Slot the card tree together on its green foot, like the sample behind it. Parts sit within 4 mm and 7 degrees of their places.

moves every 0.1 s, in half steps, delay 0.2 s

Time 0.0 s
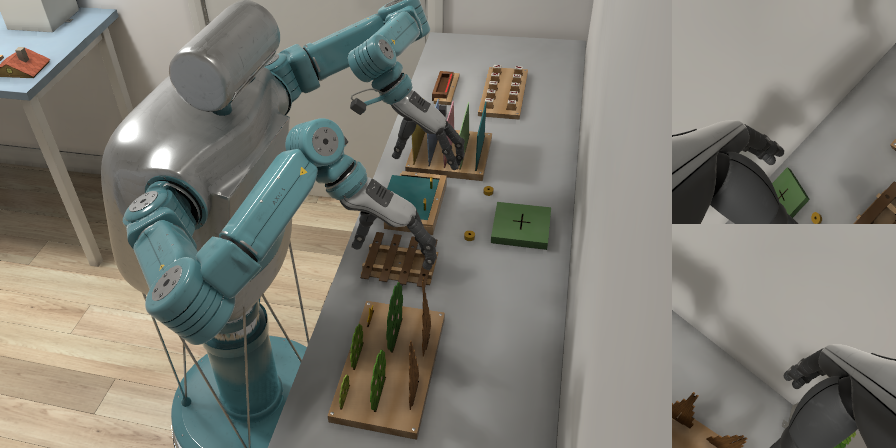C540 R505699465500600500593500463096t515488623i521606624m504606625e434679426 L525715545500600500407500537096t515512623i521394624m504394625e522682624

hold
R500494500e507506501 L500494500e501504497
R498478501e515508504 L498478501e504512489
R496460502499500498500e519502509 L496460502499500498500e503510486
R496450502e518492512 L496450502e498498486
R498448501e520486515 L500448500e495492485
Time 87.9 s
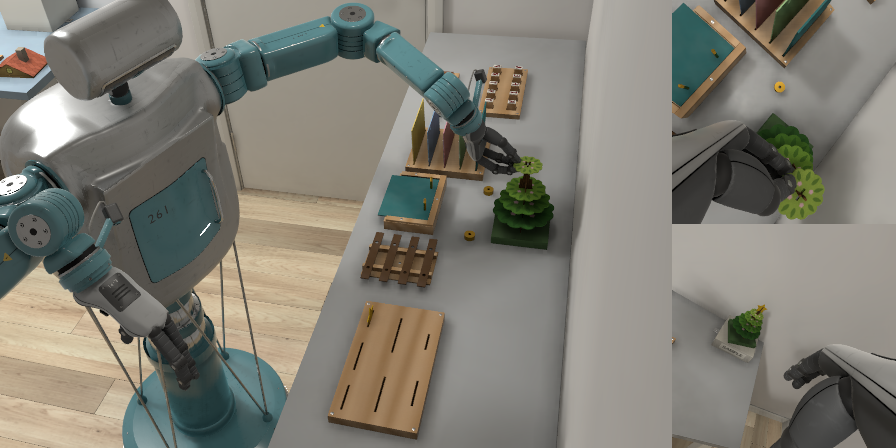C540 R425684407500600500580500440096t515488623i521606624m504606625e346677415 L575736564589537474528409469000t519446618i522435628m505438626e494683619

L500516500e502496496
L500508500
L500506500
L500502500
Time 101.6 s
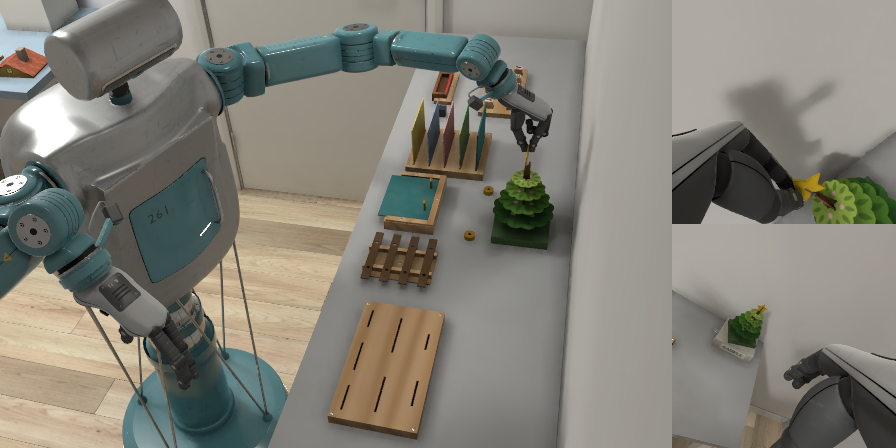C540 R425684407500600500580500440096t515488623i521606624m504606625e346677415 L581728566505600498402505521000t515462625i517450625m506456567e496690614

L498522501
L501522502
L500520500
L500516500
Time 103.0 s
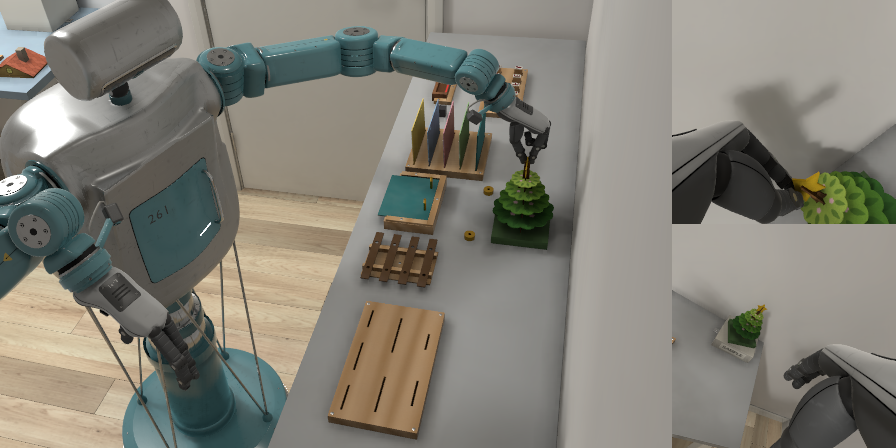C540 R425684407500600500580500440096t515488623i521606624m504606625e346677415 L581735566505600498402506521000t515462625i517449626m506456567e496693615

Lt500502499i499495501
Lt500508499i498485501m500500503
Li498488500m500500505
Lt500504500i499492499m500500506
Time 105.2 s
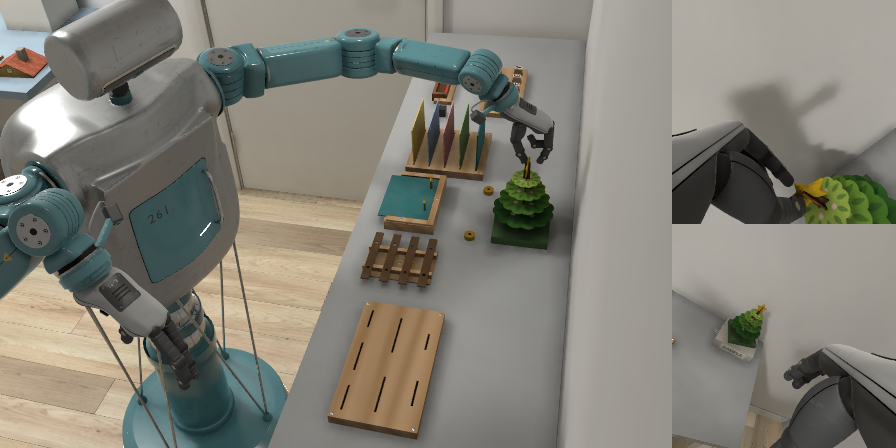C540 R425684407500600500580500440096t515488623i521606624m504606625e346677415 L583735565505600498402506521006t515468624i515438625m506457574e496693613

L494500502
L494500502
hold
hold
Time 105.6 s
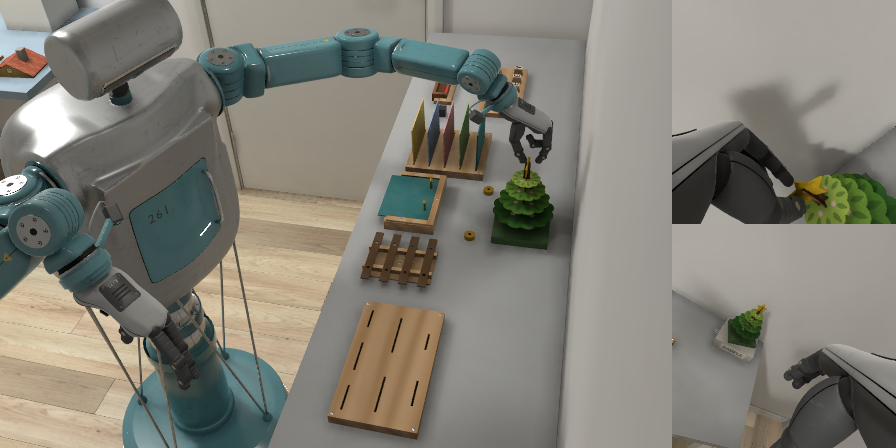C540 R425684407500600500580500440096t515488623i521606624m504606625e346677415 L582735566505600498402506521006t515468624i515438625m506457574e496693614

hold
L497500500
hold
L497500502
L495500504
L492500503
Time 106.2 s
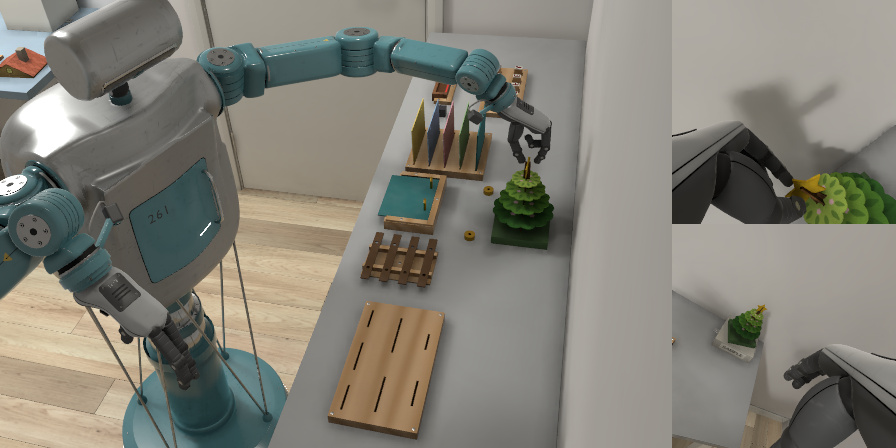C540 R425684407500600500580500440096t515488623i521606624m504606625e346677415 L581735566505600498402506521006t515468624i515438625m506457574e496693615

L491500502
L493500501
L494500502
L496500501
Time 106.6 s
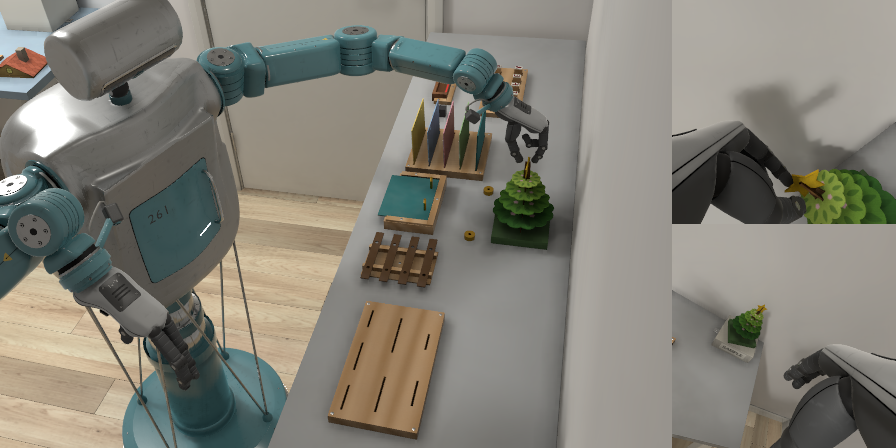C540 R425684407500600500580500440096t515488623i521606624m504606625e346677415 L580735566505600498402506521006t515468624i515438625m506457574e495693616

hold
hold
hold
hold
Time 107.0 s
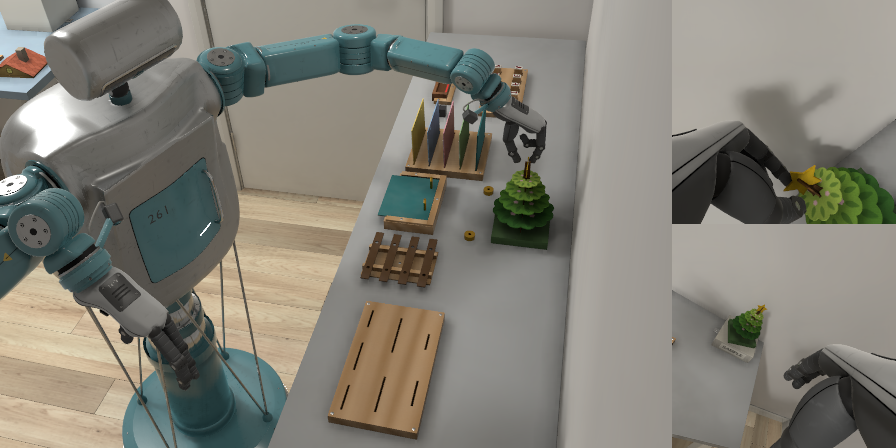C540 R425684407500600500580500440096t515488623i521606624m504606625e346677415 L579735566505600498402506521006t515468624i515438625m506457574e495693617

L502500499
L506500498
L509500498
L508500497
L506500498
hold
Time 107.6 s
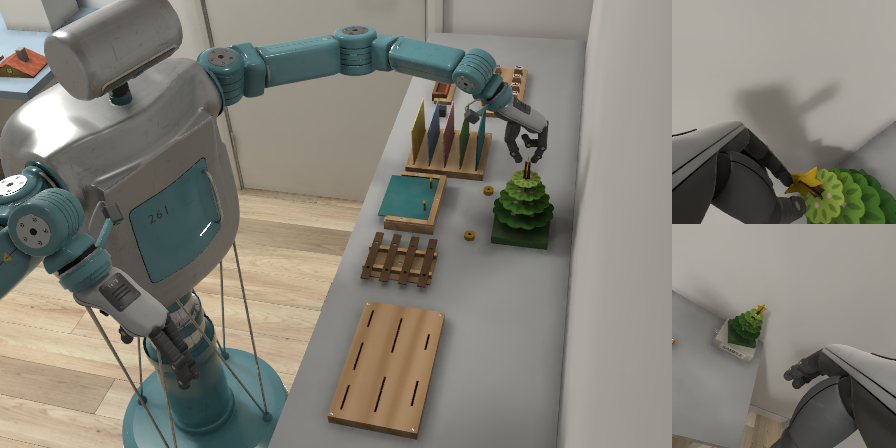C540 R425684407500600500580500440096t515488623i521606624m504606625e346677415 L580735566505600498402506521006t515468624i515438625m506457574e495693616

hold
hold
L498486501
L498470501
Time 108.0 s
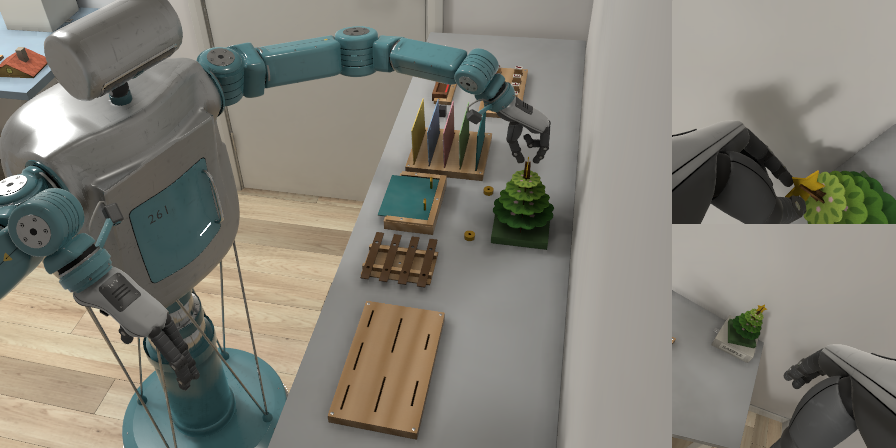C540 R425684407500600500580500440096t515488623i521606624m504606625e346677415 L581735566505600498402506521006t515468624i515438625m506457574e495693615

L492452503
L485444507e497478512
L468454518e486478534
L448468528
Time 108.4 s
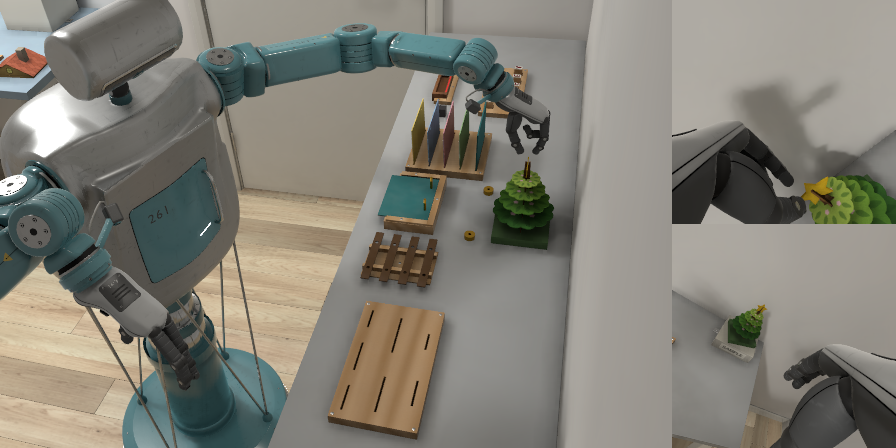C540 R425684407500600500580500440096t515488623i521606624m504606625e346677415 L580728566505600498402506521006t515468624i515438625m506457574e495691616

L427478543
L412478553
L409480552
L420484544
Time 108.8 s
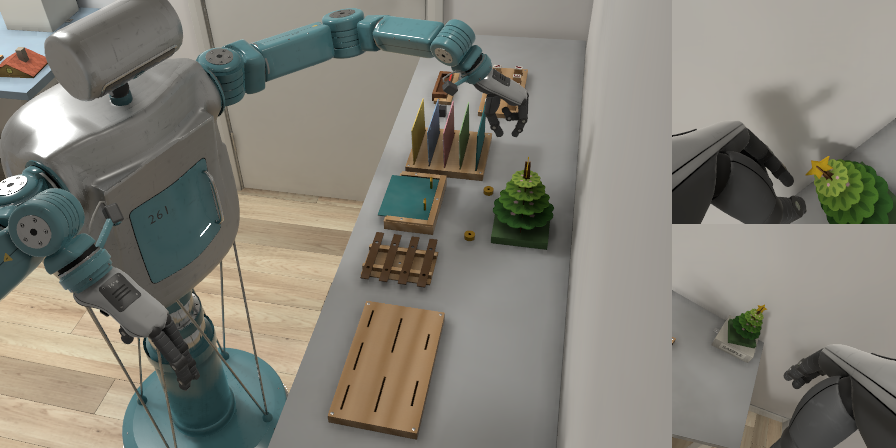C540 R425684407500600500580500440096t515488623i521606624m504606625e346677415 L568721573506600498402506521006t515468624i515438625m506457574e490687627

L442490531
L467494519
L485498510
hold
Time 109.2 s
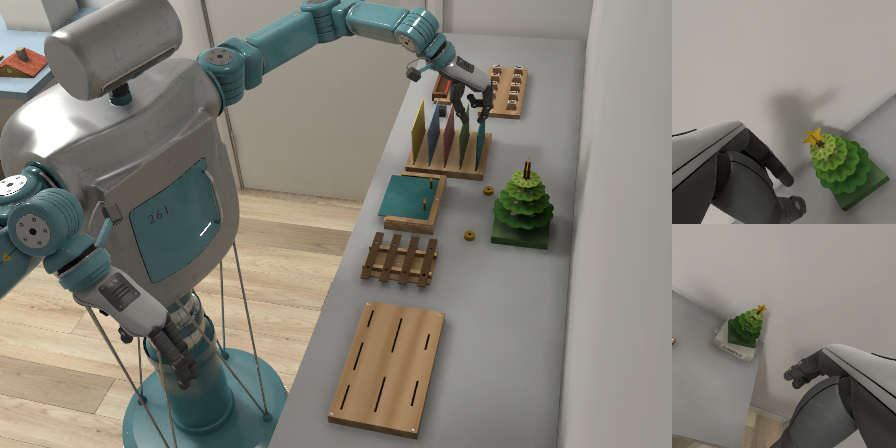C540 R425684407500600500580500440096t515488623i521606624m504606625e346677415 L552718582506600498402506521006t515468624i515438625m506457574e477684642

L500500500
hold
hold
hold
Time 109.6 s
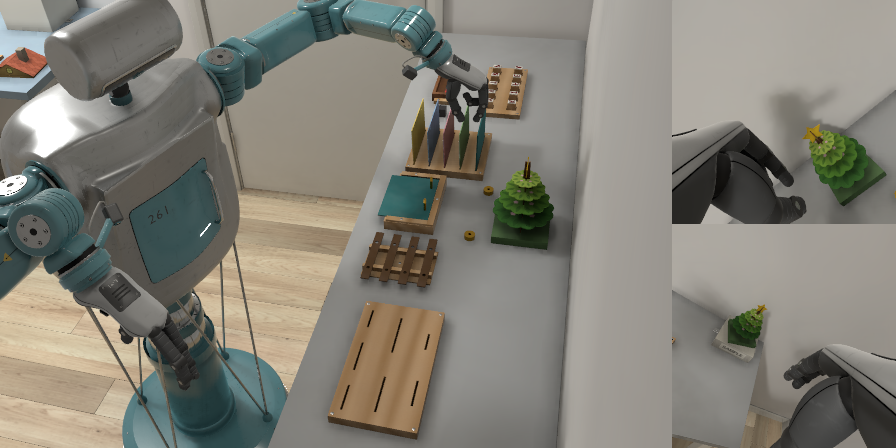C540 R425684407500600500580500440096t515488623i521606624m504606625e346677415 L552718582505600498402506521006t515468624i515438625m506457574e477684642

hold
hold
hold
hold
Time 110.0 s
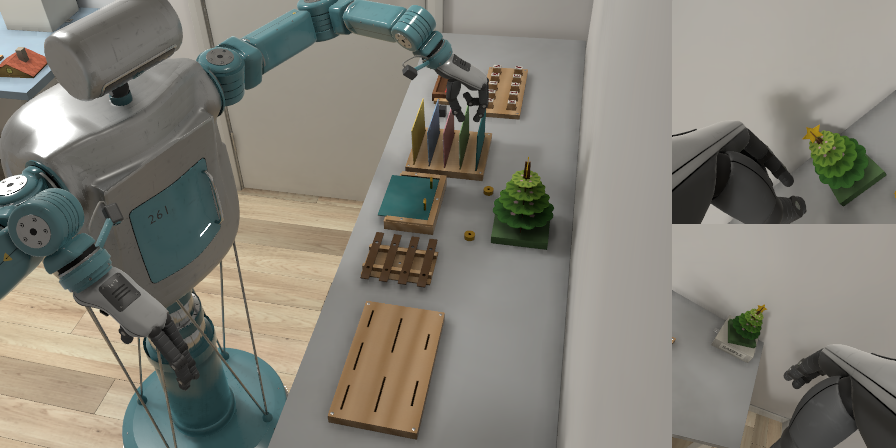C540 R425684407500600500580500440096t515488623i521606624m504606625e346677415 L552718582505600498402506521006t515468624i515438625m506457574e477684642

hold
hold
hold
hold
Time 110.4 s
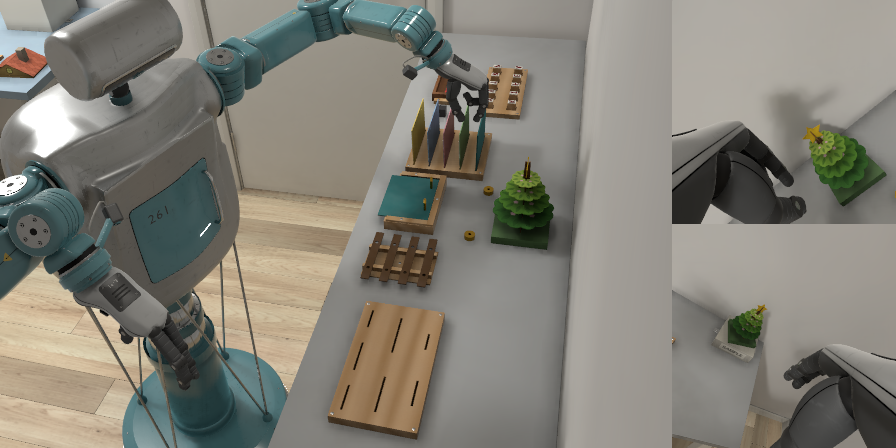C540 R425684407500600500580500440096t515488623i521606624m504606625e346677415 L552718582505600498402506521006t515468624i515438625m506457574e477684642

done
